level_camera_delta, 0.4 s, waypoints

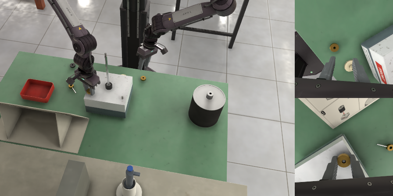R -227 1128 879, 0 100 0, -80 0 60, 27. L 23 1151 1068, -20 96 -18, -64 -27 -72, 38. Base. Camera 2025, 3 80 60, 100 -4 0

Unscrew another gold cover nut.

R501500500500399500489 L500500500500500500500 B500500500
